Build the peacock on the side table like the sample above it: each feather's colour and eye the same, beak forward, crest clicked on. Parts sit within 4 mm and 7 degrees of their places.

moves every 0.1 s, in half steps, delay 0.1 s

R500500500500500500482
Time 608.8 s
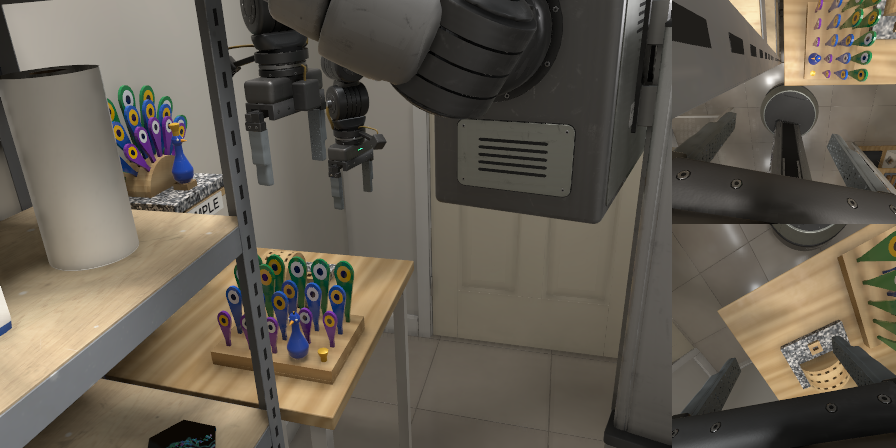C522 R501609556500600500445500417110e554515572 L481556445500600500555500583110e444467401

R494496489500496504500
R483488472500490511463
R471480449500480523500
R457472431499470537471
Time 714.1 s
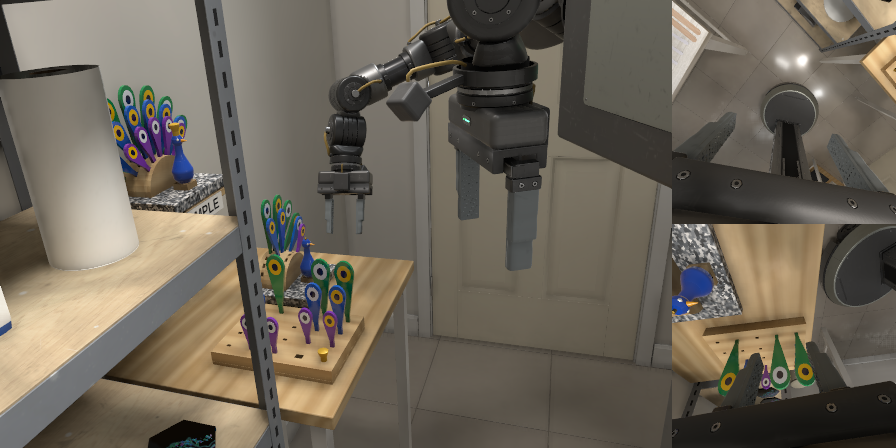C522 R492620536491590457598500479052e555532574 L530557378500600500485500599110e532467320

hold
hold
hold
hold
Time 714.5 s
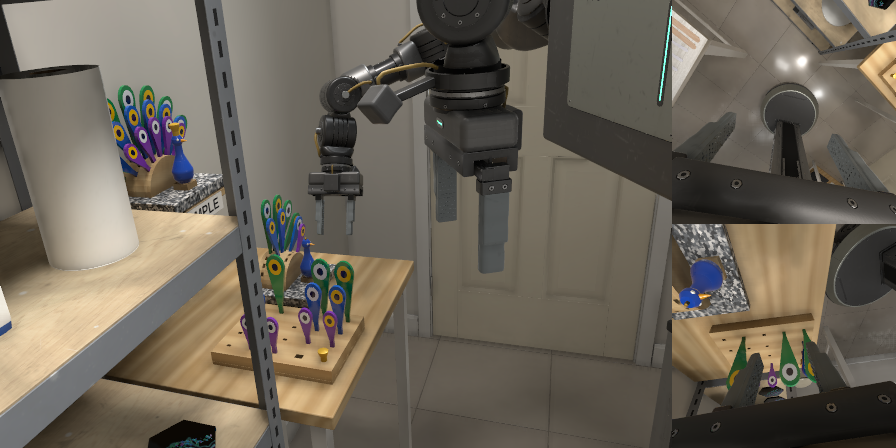C522 R491620535491590457598500479052e553532573 L529556378500600500485500599110e530467320

hold
hold
hold
hold
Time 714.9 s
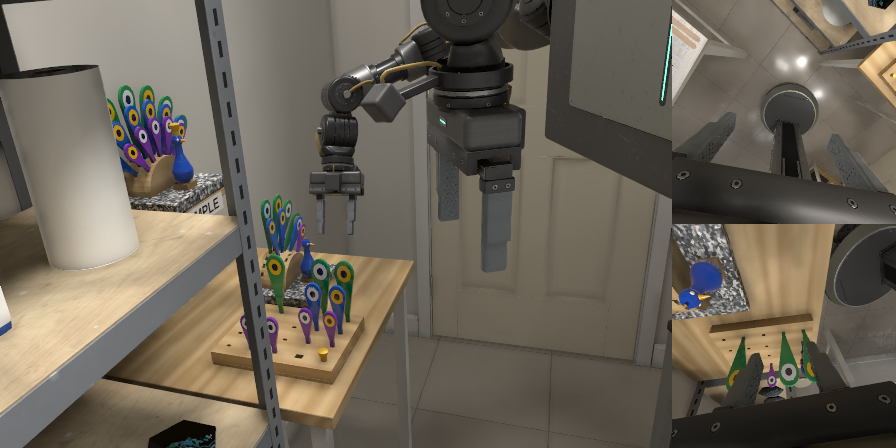C522 R490620535491590457598500479052e553532573 L528556378500600500485500599110e530467320

hold
hold
hold
R489502498501484508500 B500500500
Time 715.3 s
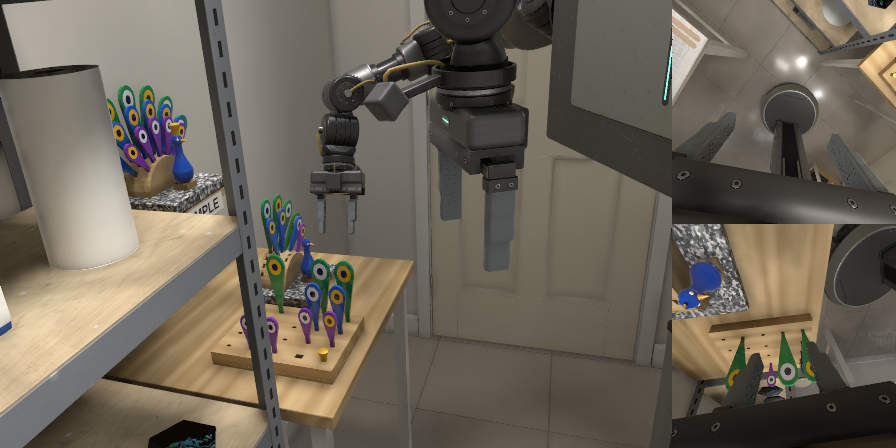C522 R491620535491590457598500479052e553532573 L529556378500600500485500599110e530467320

R479500495501466519500
R473500491500446530500
R468498488499434539500
R466498489501428544500
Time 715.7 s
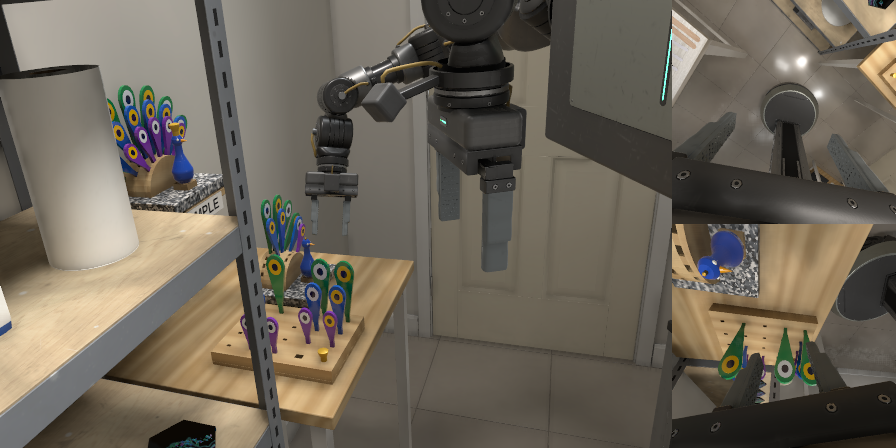C522 R485620534489588454597519513052e550534572 L528556378500600500485500599110e530467320

R469500490502424546500
R469500492503424548500
R471498490502426551500
R472498489504426552500
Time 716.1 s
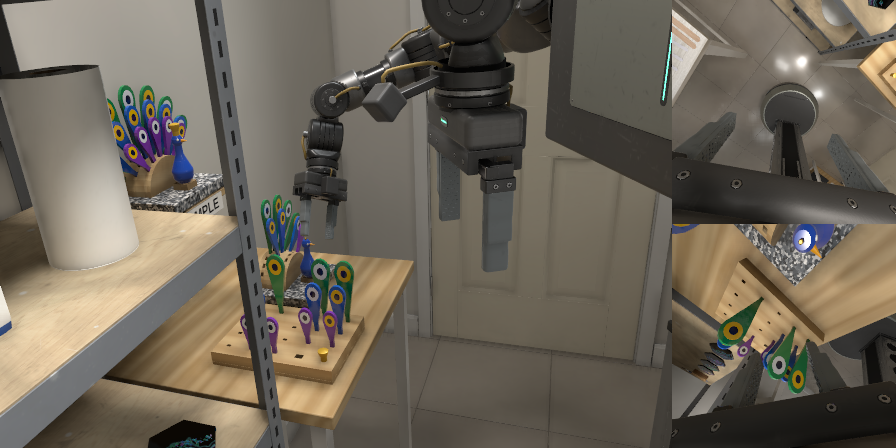C522 R479620532486584448566547558052e546535570 L528556378500600500485500599110e530467320

R473500491505426554500
R473500491505426554500
R474500493507428553500
R471498491507430555500
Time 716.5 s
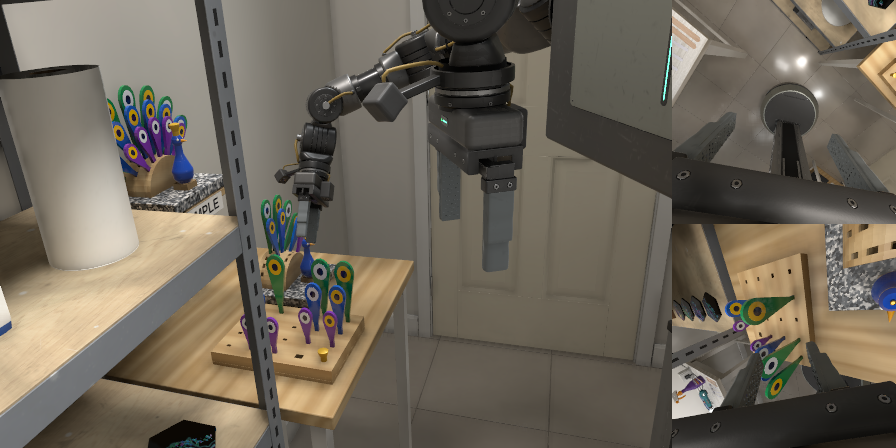C522 R473620530483581443507558581052e542536567 L528556378500600500485500599110e530467320

R471500491506430557500
R472500489507432559500
R472500489509434559500
R472502487510434560500
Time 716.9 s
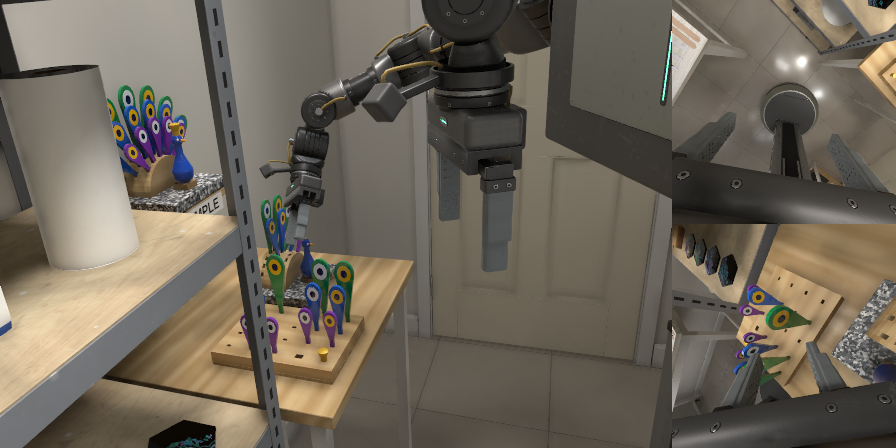C522 R467620528479576439446544572052e538537565 L528556378500600500485500599110e530467320

R471506485510436560500
R474510482510440556500
R479512482510450550500
R482514481507466536500
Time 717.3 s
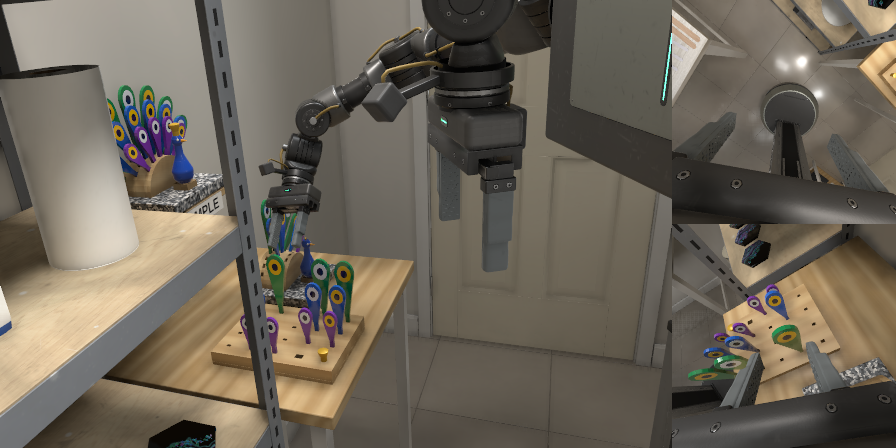C522 R462621525477572435410510543052e534538562 L528556378500600500485500599110e530467320

R492516484504480522500
R496510489502490510500
hold
R500500500
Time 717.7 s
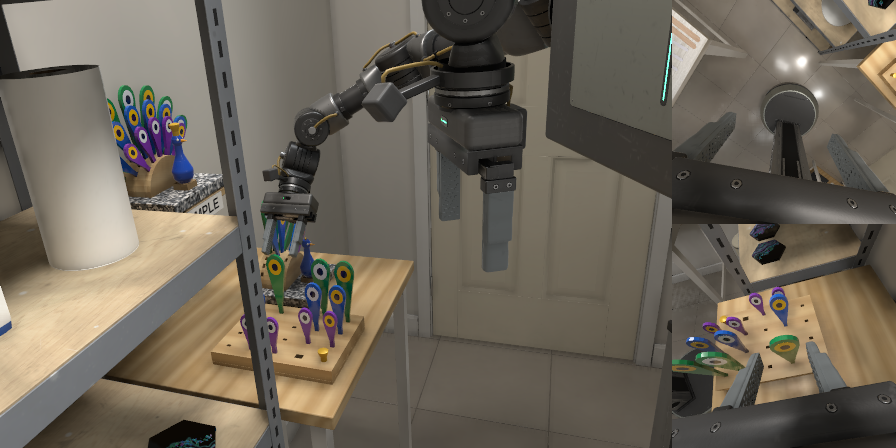C522 R460624522476571434406500533052e532539560 L528556378500600500485500599110e530467320

hold
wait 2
R494512485
R488526473
R486530467
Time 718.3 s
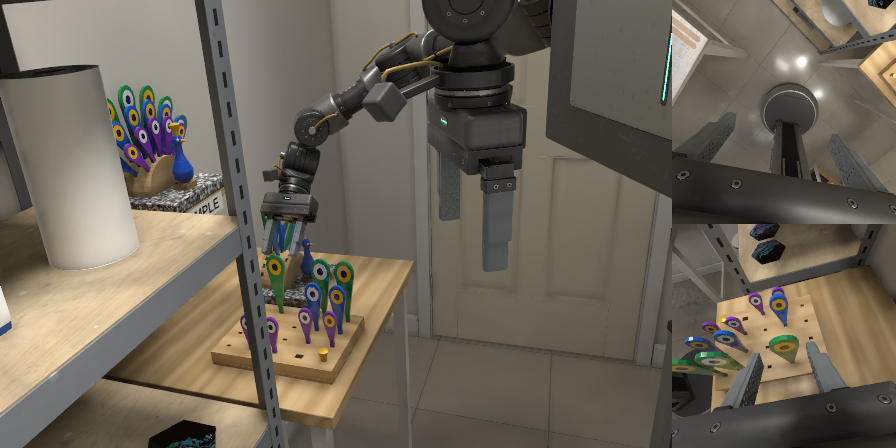C522 R460625521476571434406500534052e531541558 L529556378500600500485500599110e530467320

R489524476
R497514486
R500504496
hold
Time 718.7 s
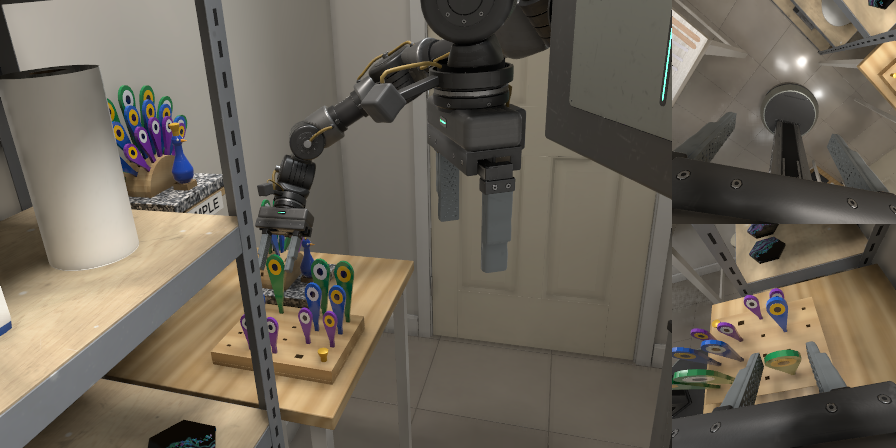C522 R458630517476571434406500534052e529544556 L528556378500600500485500599110e530467320

R500498500500500500460
R500500500500500500460
R500500500500500500460
R500500500500500500460
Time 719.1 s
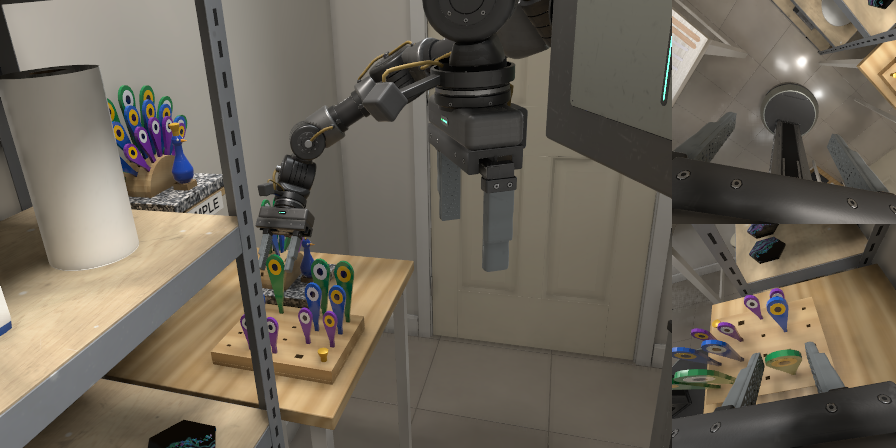C522 R458630517476571434406500534039e529544556 L528556378500600500485500599110e530467320

R500500500500500500490
R500500500500500500490
R500500500500500500490
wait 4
R500474500
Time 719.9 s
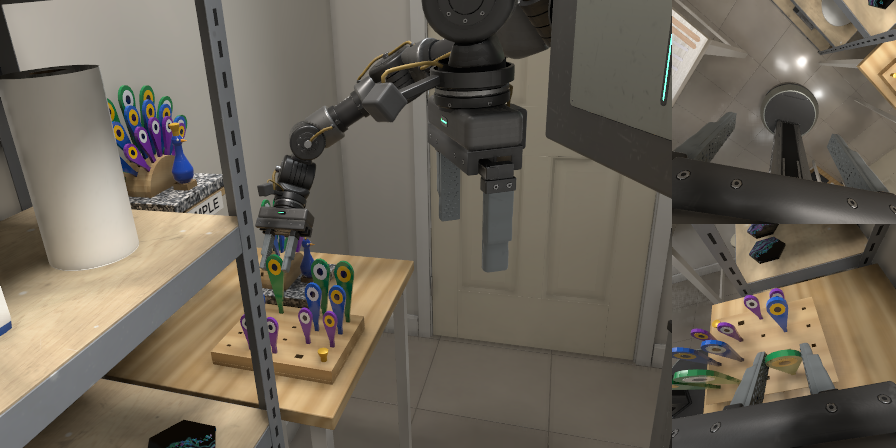C522 R458630517476571434406500534038e529544556 L528556378500600500485500599110e530467320

R500446500500504500500
R499420503505520502500
R498412507510538505500
R495416517514554508500
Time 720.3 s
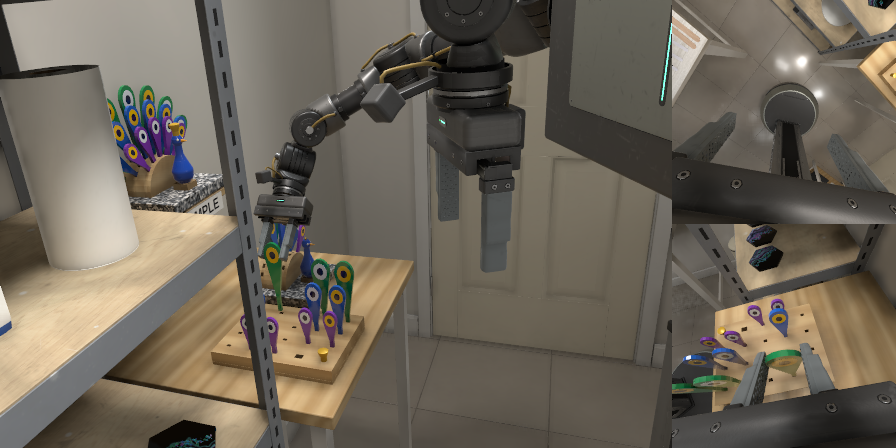C522 R458618517470572438409499542038e538536565 L528556378500600500485500599110e530467320

R490430525512560508500
R484448532514564508500
R478462538514564508500
R474476539515562507500
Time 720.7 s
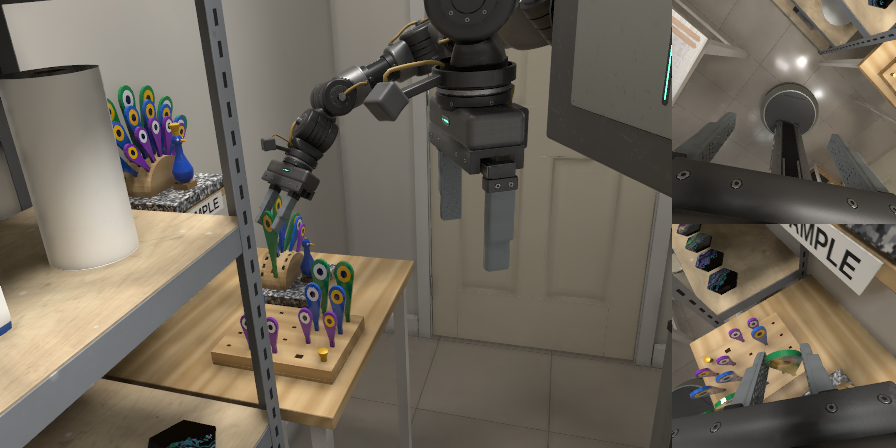C522 R456605523445575464435489576038e547530572 L529556378500600500485500599110e530467320

R474482544516564509500
R472490546516564509500e475508486
R472500551515564507500
R467510555517564506500
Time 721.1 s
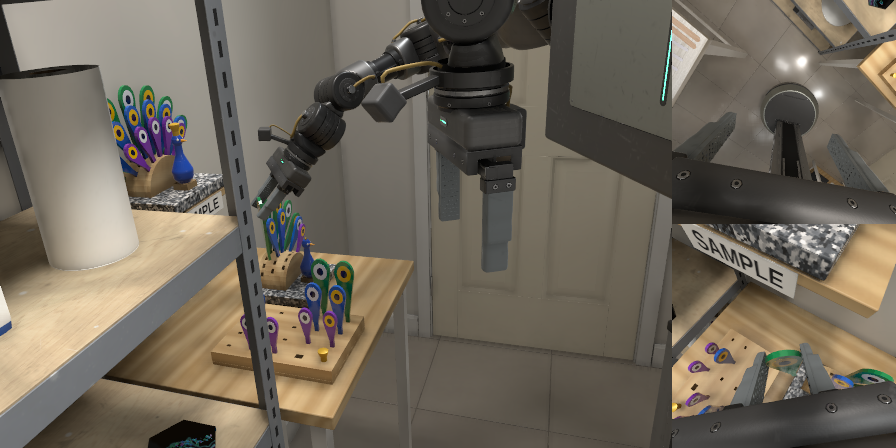C522 R450602532432573500476477594038e544531569 L529556378500600500485500599110e530467320

R468520557517564506500
R470528556515558507500
R473534553515550505500
R481536541511536502500
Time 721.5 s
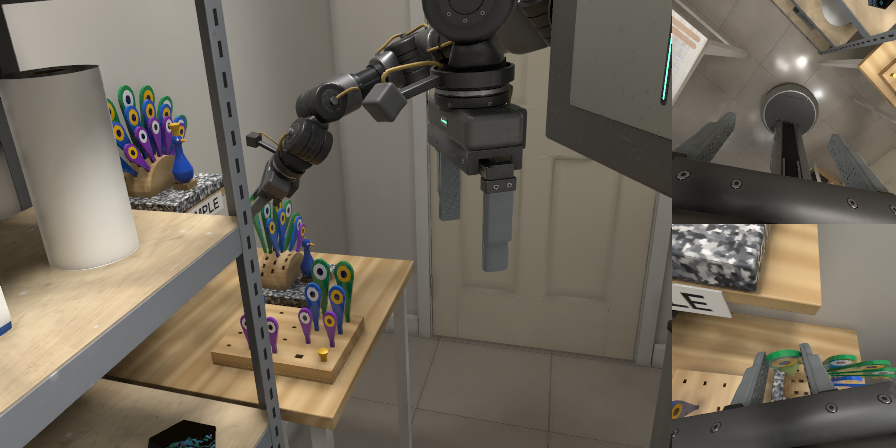C522 R444606544437568536518467593038e534540561 L528556378500600500485500599110e530467320

R491532527507522502500
R499520513
R502508506502504499500
hold
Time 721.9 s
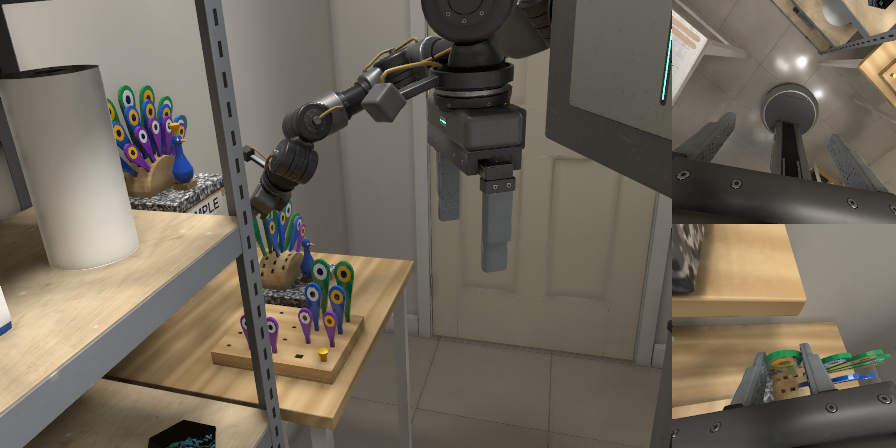C522 R442611549442566548531464588038e531543557 L528556378500600500485500599110e530467320

hold
hold
R500504500
R501508502
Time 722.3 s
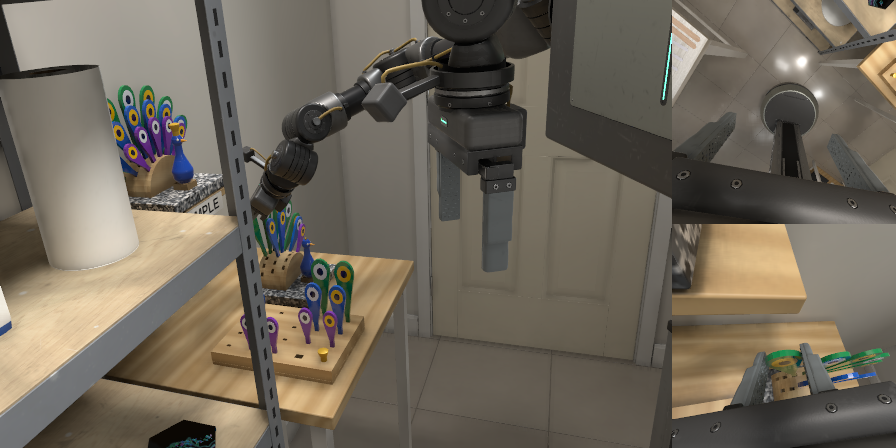C522 R442611549442566548531463588038e531543557 L528556378500600500485500599110e530467320

R501510504
R501510504
R501510504
R501510504
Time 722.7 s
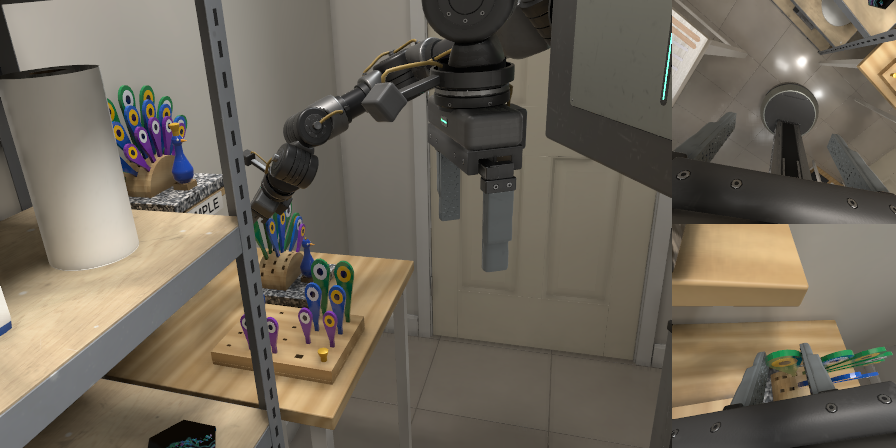C522 R442614549442566548531463588038e531544557 L528556378500600500485500599110e530467320

R503510503
R503512503
R501510504
R501510504
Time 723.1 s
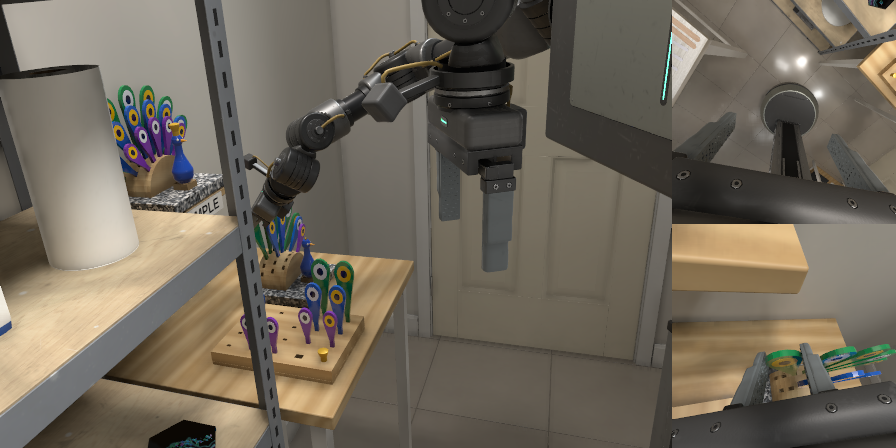C522 R443616550442566548531463588038e531544557 L528556378500600500485500599110e530467320

R501510502
R501512502502500499500
R501510502
R501508502
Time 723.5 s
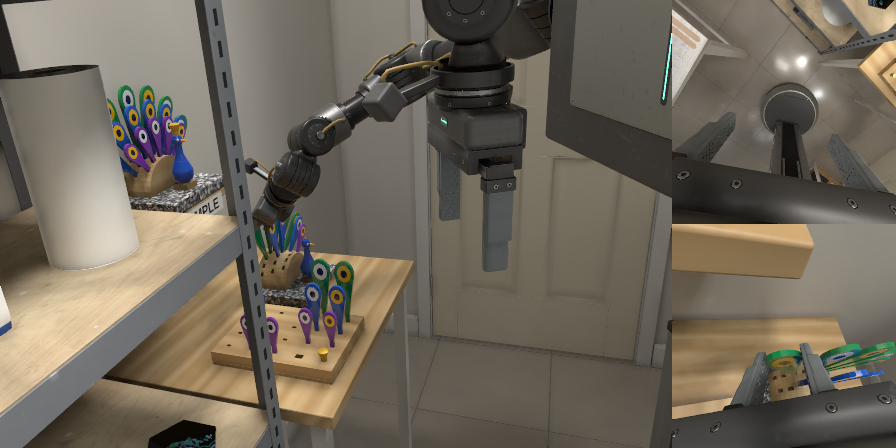C522 R443618551443566549531462587038e531545556 L528556378500600500485500599110e530467320

hold
hold
hold
R501502502499500498510
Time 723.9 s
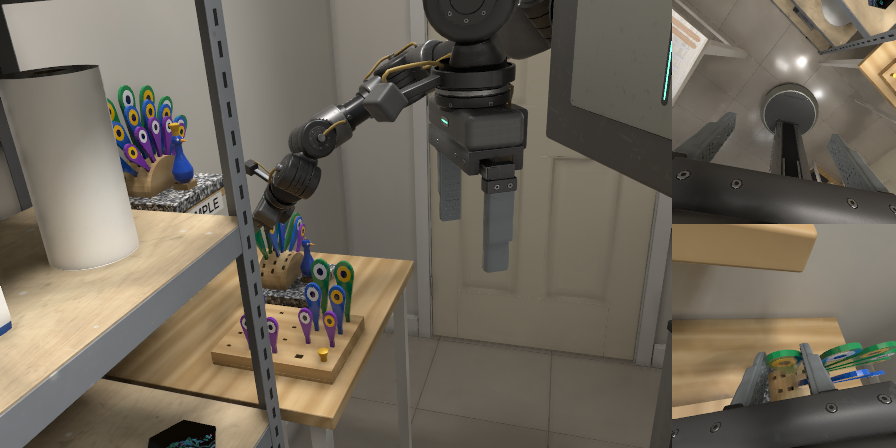C522 R443619551442565549531462587038e531545556 L529556378500600500485500599110e530467320

R500502500499500498507
hold
hold
R502498499
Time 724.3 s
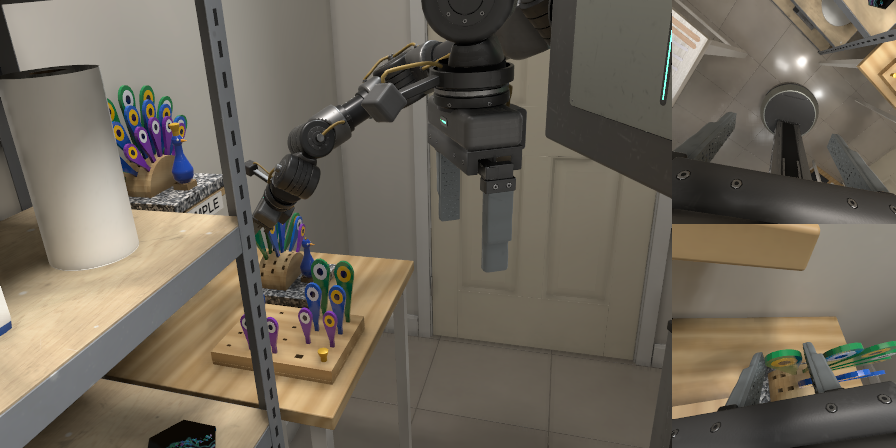C522 R443619551443566549531462587045e531545556 L528556378500600500485500599110e530467320

R514484491
R530468476
R540460458494484502500
R543464444487462500500
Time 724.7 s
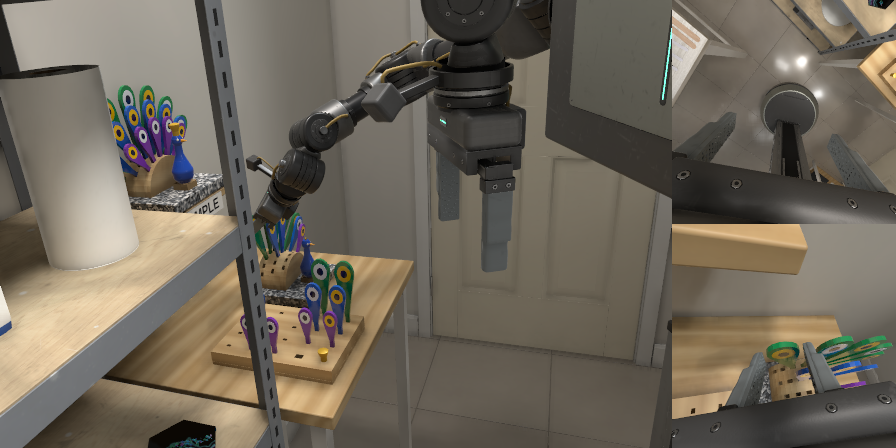C522 R447614546441566546528464589045e534543559 L528556378500600500485500599110e530467320

R541484438483446500500
R534506436482438498500
R523522436480434499500
R514526439479434501500
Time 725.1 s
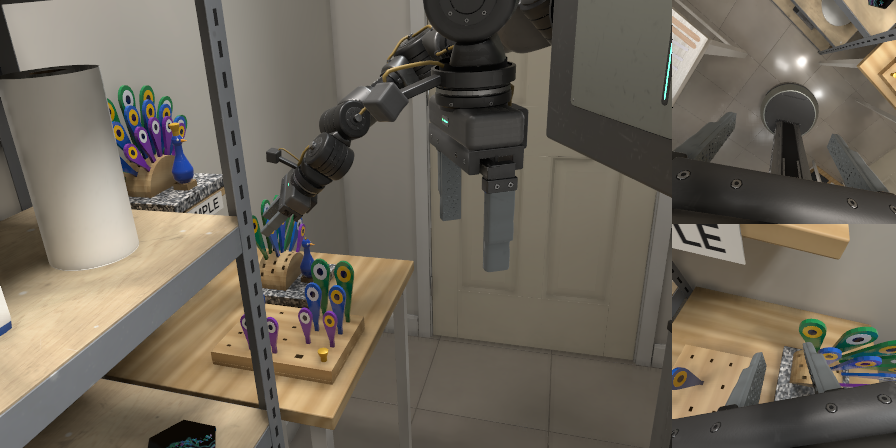C522 R454614533430570511490475596045e545536569 L529556378500600500485500599110e530467320

R508530440479434501500
R502530442481434501500
R499530441480434499500
R500530442478432499500
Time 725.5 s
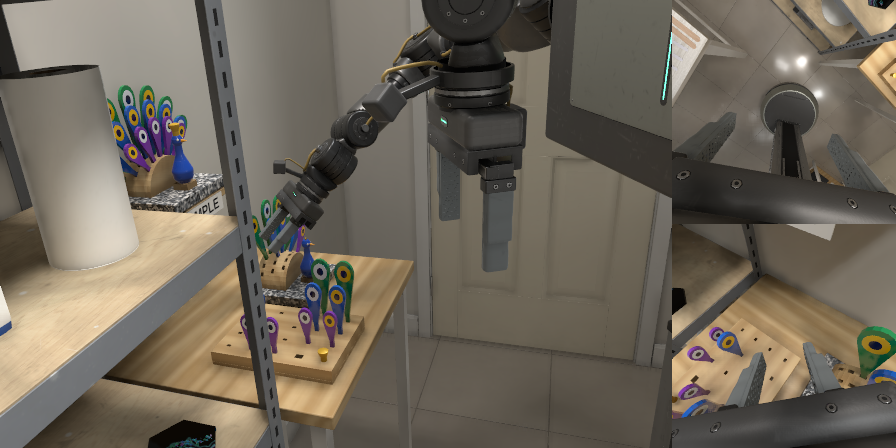C522 R455620521435569469447487584045e546537569 L529556378500600500485500599110e530467320

R498530443478434499500
R497532441479434501500
R496532444483440500500
R495530446485448499500
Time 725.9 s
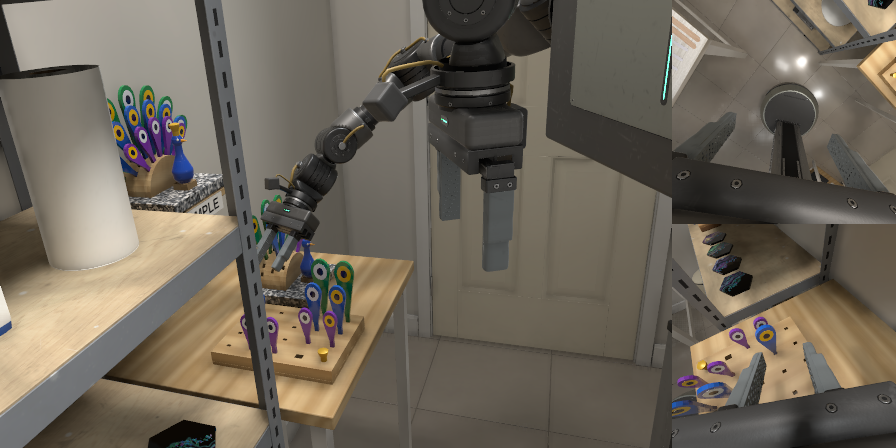C522 R454627510457562435415497553045e536544561 L528556378500600500485500599110e530467320

R495524453487460500500
R494520462491474499500
R497514475496486500500
hold
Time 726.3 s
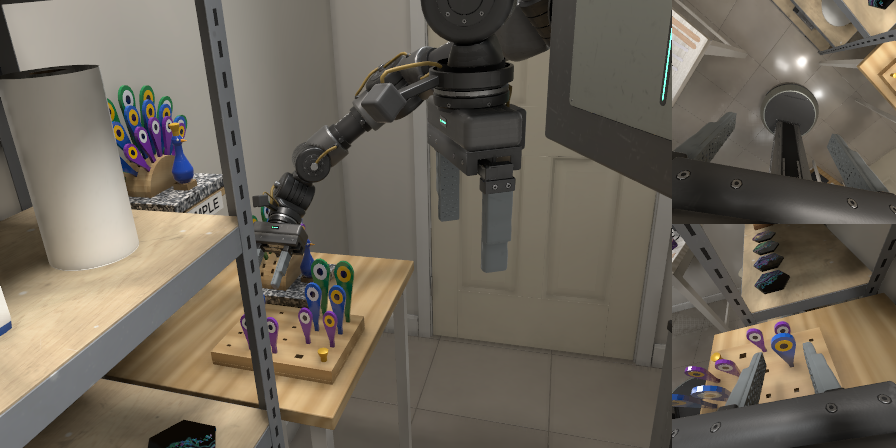C522 R453631502472557423406500534045e526549550 L528556378500600500485500599110e530467320

hold
R501498502
R500500500
R493510488
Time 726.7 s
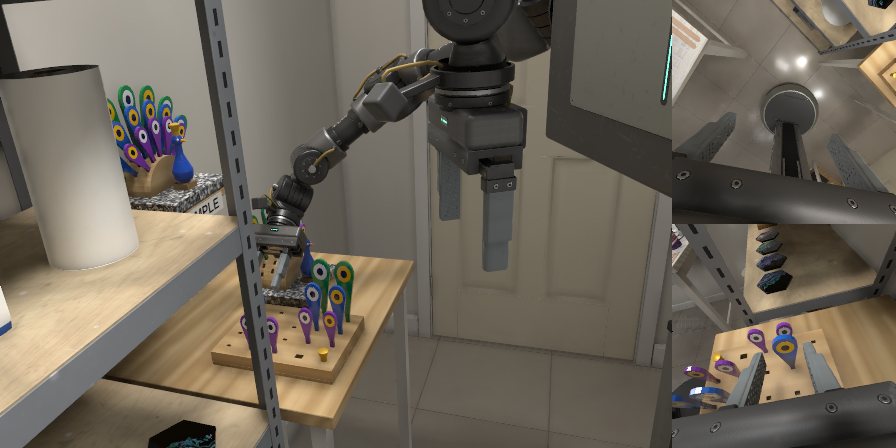C522 R453631502472557423406500534045e526549550 L529556378500600500485500599110e530467320

R487520471
R487524464
R489522470
R496514482
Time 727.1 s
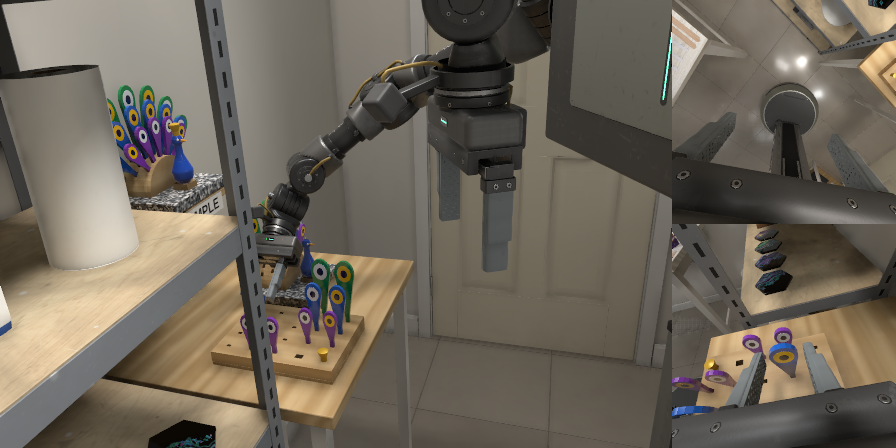C522 R451635496472557423406500534045e523553544 L528556378500600500485500599110e530467320

hold
hold
R500498500502500499460
R500500500502500499460
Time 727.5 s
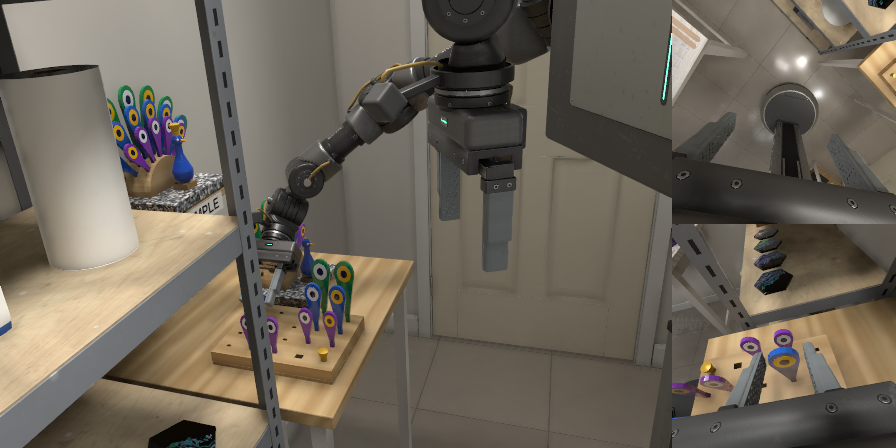C522 R451636495472557423406500534045e523553544 L529556378500600500485500599110e530467320

R499500498500500500460
R500500500500500500460
hold
hold
hold
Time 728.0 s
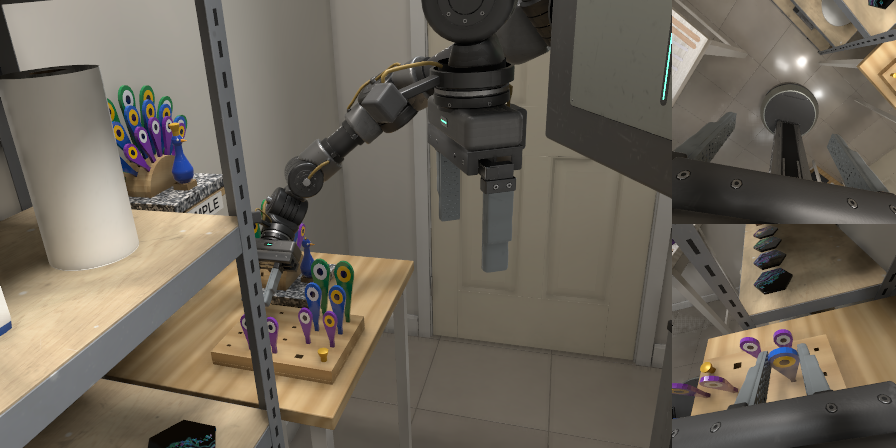C522 R450636495472558423406500534033e523553544 L528556378500600500485500599110e530467320

hold
R500474500
R501448502500502500500
R503436514497506499500
R508436527495510498500
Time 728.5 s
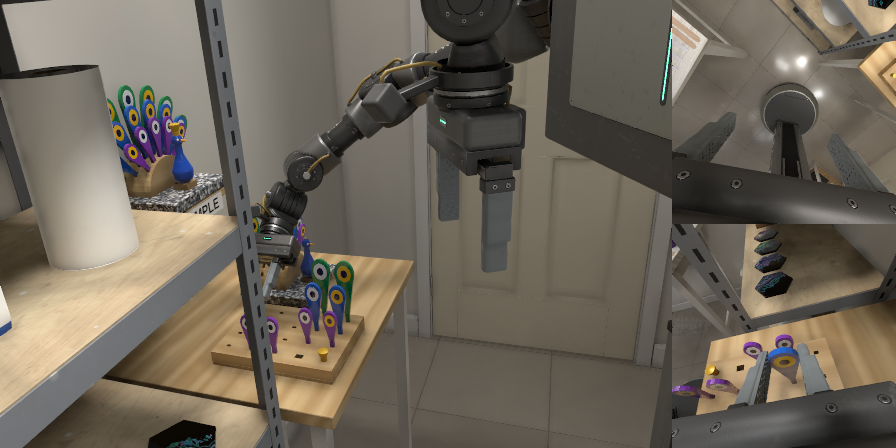C522 R450629496472558424406500535033e525548550 L528556378500600500485500599110e530467320

R513436553492520496500
R517432575488528496500
R520434589485534495500
R519436591485538495500
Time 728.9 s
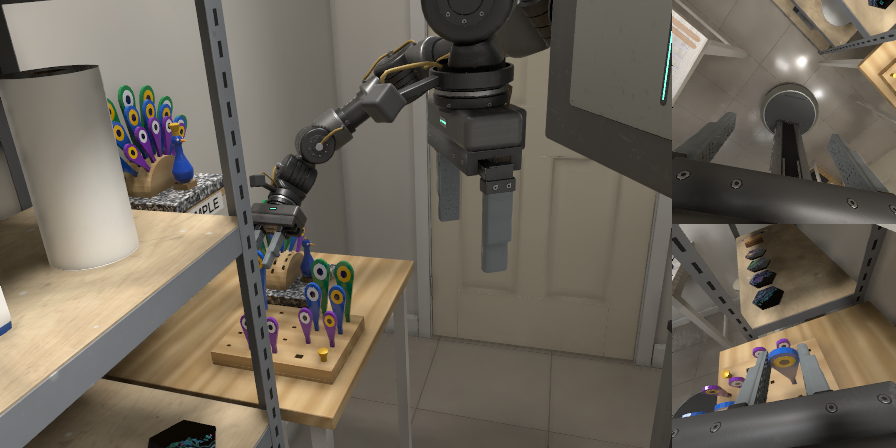C522 R453616508461554425413505549033e538540563 L528556378500600500485500599110e530467320

R518442596485542493500
R519444597485544493500
R518448600482546492500
R517452603482548492500
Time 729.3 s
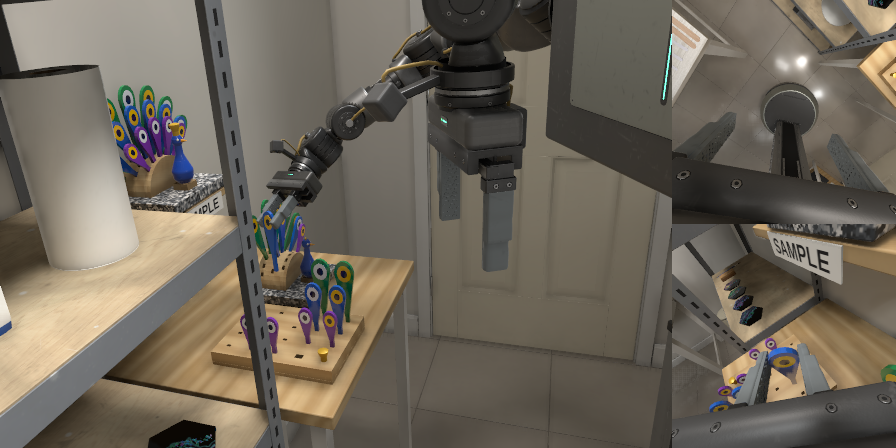C522 R457604528442549435432516572033e554531574 L528556378500600500485500599110e530467320

R518460606482550492500
R519464608483548494500
R516470611483548494500
R514476614482550492500
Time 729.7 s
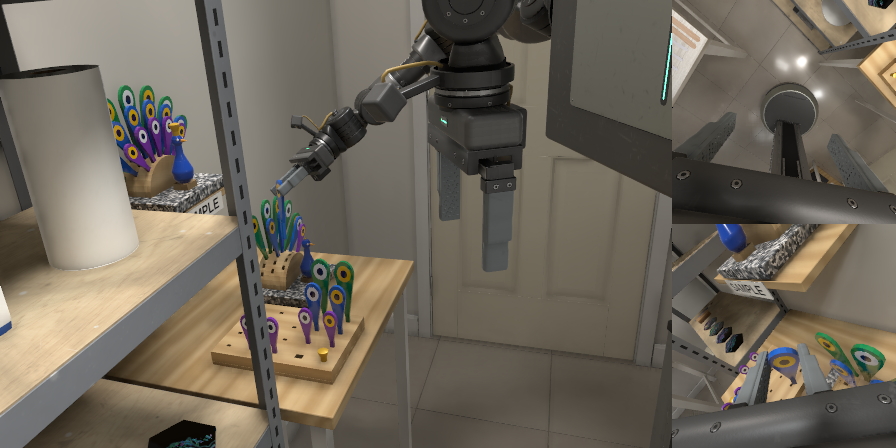C522 R461595550425546452462530588033e564521579 L528556378500600500485500599110e530467320

R513486617482550492500
R511496617484548491500
R506518615485546493500
R500538604485544493500
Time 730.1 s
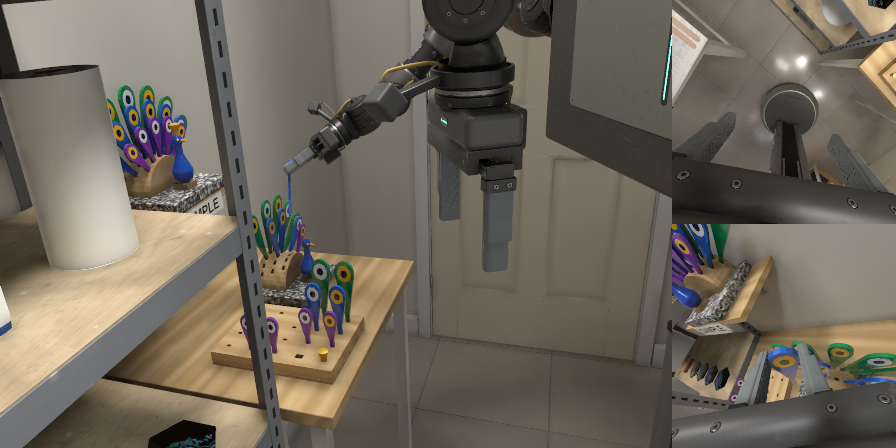C522 R464593574415546474496542591033e567517580 L528556378500600500485500599110e530467320

R494568577486540492500
R489588545489538493500
R488594509492530495500
R490584485494522496500e476562481
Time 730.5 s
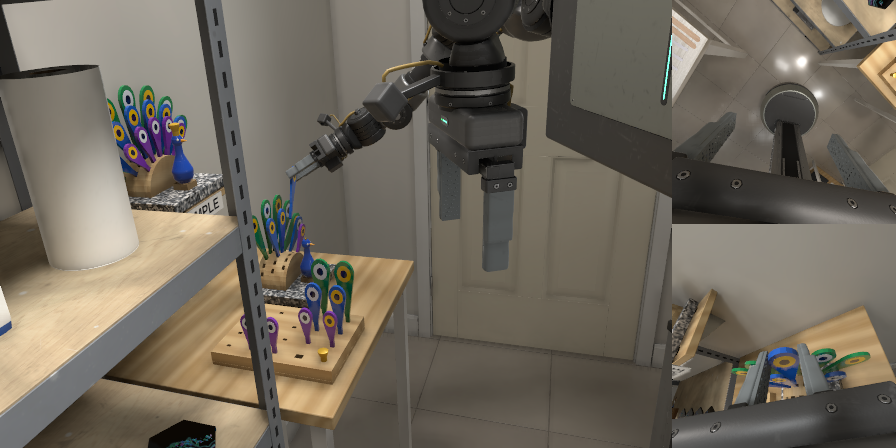C522 R463608588413548494522551583033e564529577 L528556378500600500485500599110e530467320

R491568476497512497500e476550481
R491546476
R497524486
R500510494
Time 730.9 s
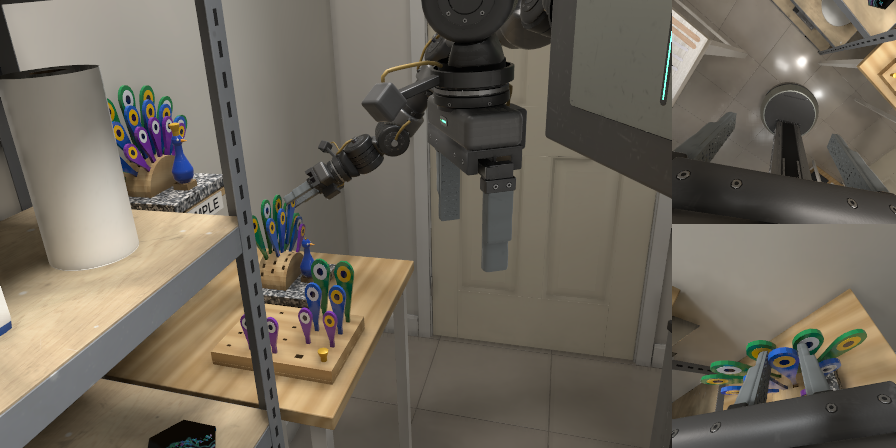C522 R461620584413550499529552580033e560537574 L528556378500600500485500599110e530467320

hold
hold
hold
R499502496
R498506494
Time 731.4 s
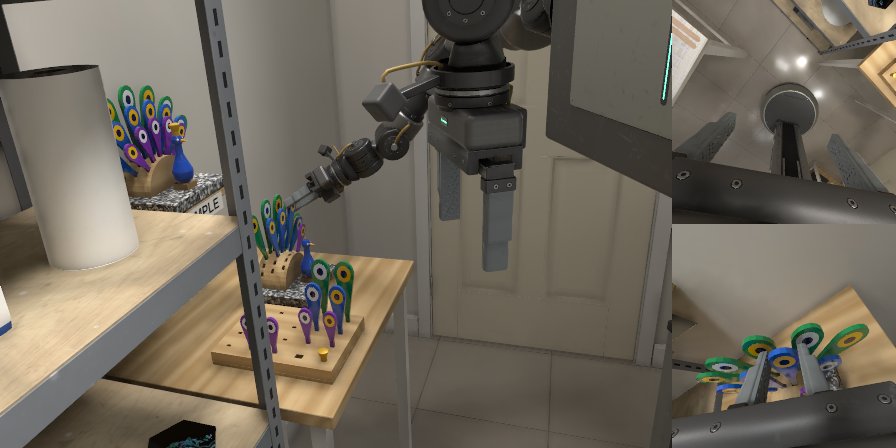C522 R461620584413550499529552580033e560537574 L528556378500600500485500599110e530467320

R499510492
R500510494
R500510494
R498510494
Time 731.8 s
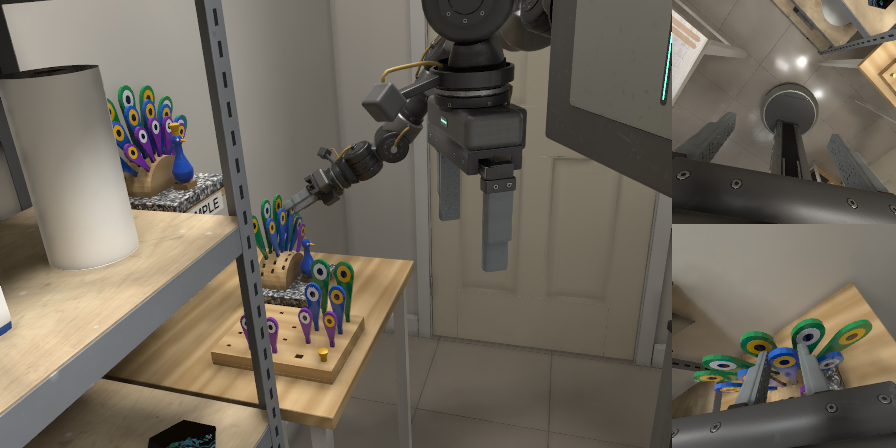C522 R461622583413550499529552580033e559539574 L528556378500600500485500599110e530467320

R497510492
R498510494
R498510494
R500510494498500501500
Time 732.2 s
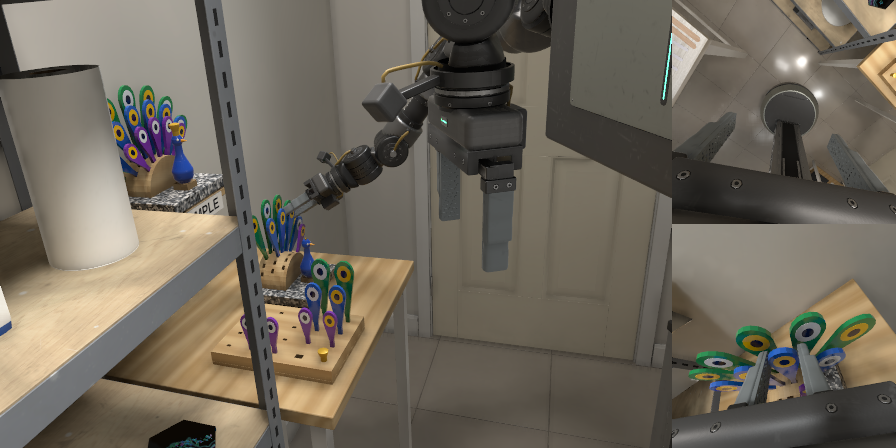C522 R460625581413550499529552580033e559541573 L528556378500600500485500599110e530467320

R500510494
R498510494
R498510494
hold
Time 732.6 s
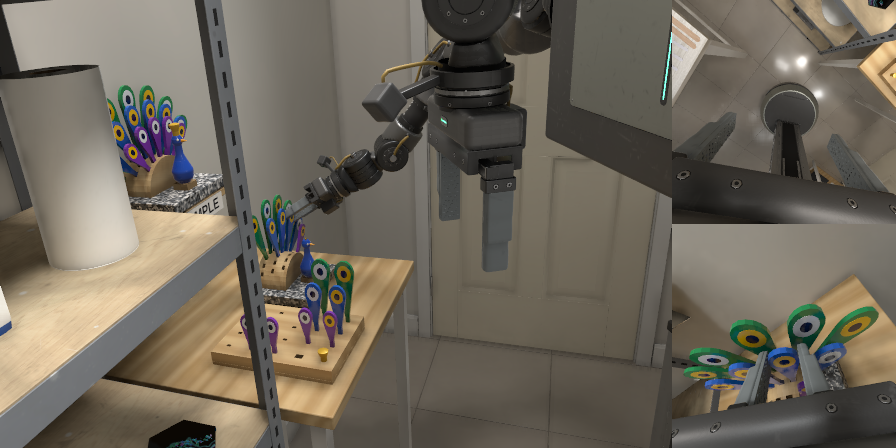C522 R460627580413549499529553580033e558543572 L528556378500600500485500599110e530467320

hold
R499500498500500500510
R499500498500500500507
hold
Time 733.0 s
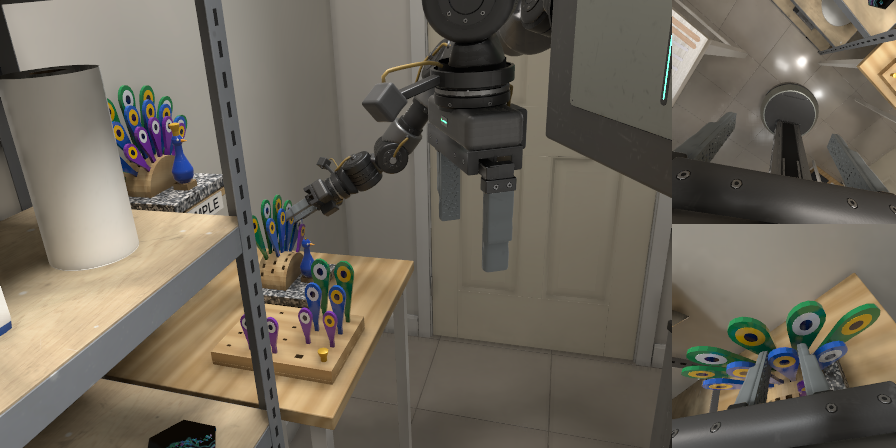C522 R460627580413549499529553580033e558544572 L528556378500600500485500599110e530467320

hold
R503498501
R522488501
R542476499500498500500
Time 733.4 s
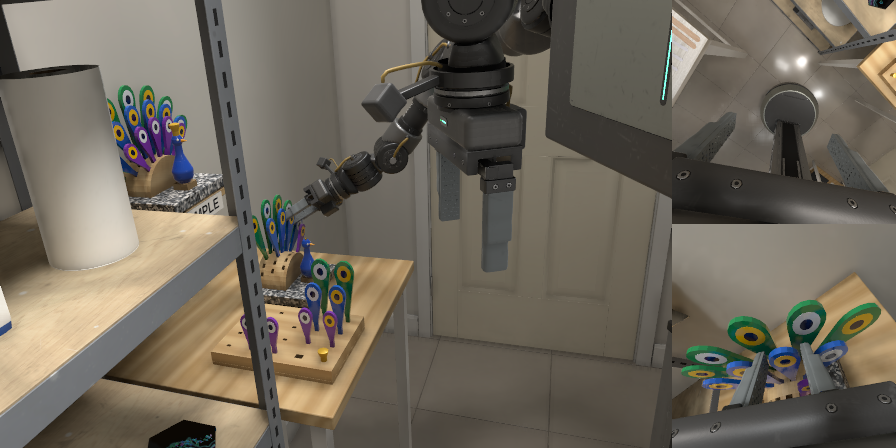C522 R461627580413549499529553580040e559542572 L528556378500600500485500599110e530467320

R560460490503488503500
R569450474508476505505
R563446447514462508500
R549448420518450508500
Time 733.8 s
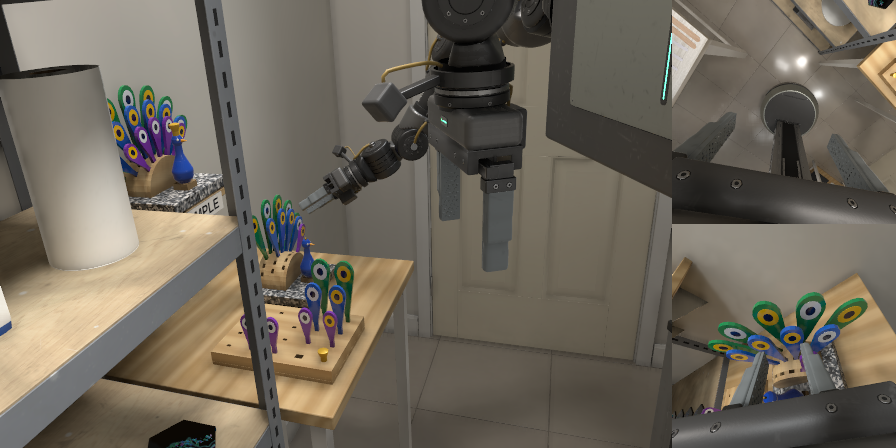C522 R474617575413547488515549586040e566530578 L529556378500600500485500599110e530467320

R536456406521442509500
R528462402521438511500
R522470402519438512500
R518476404519440512500
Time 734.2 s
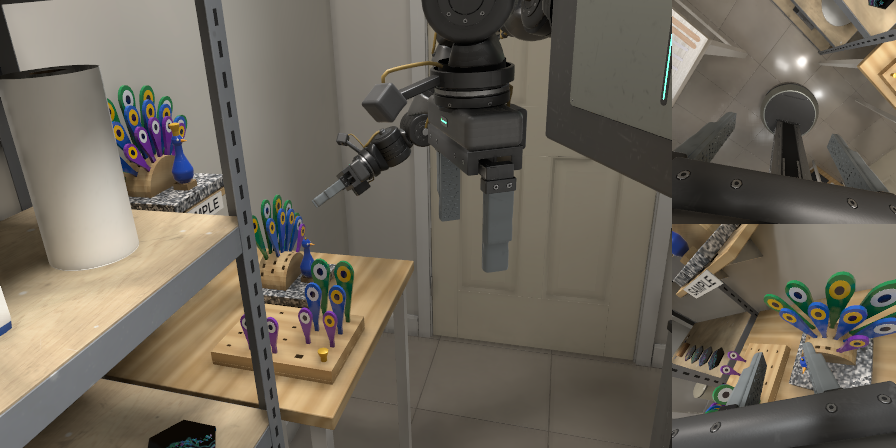C522 R480609555420545460475535590045e567523579 L528556378500600500485500599110e530467320

R513484403521440511500
R511490402521438511500
R508500401521438509500
R506508400521438509500
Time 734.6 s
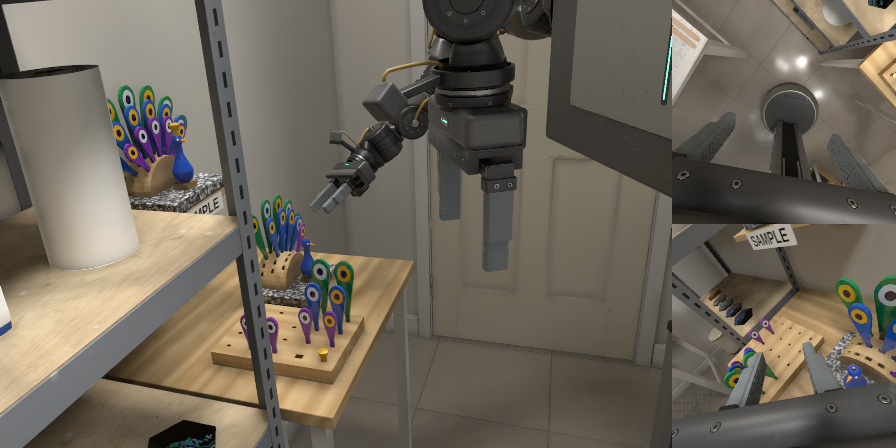C522 R482608535438548437437518576045e565523579 L529556378500600500485500599110e530467320

R503518399521440509500
R500524397521442511500
R498530407518448508500
R495534423515458507500
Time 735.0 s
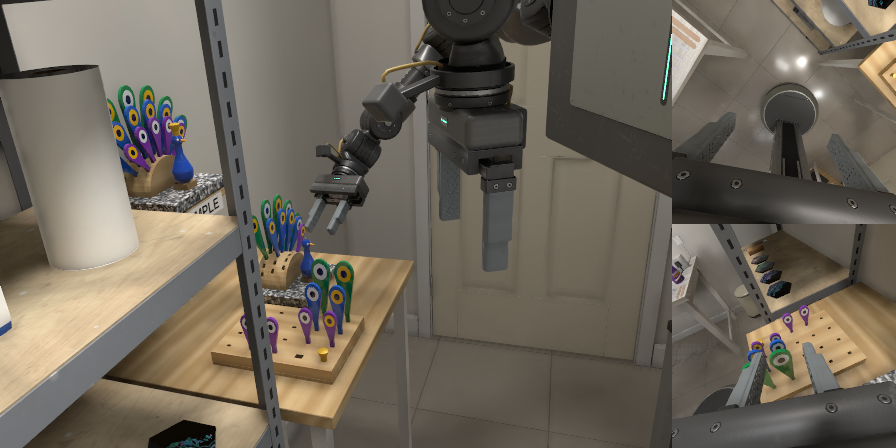C522 R482612515463554424411504546045e557531575 L528556378500600500485500599110e530467320

R496534448510474505500
R498532471507486502500
R501520491
hold
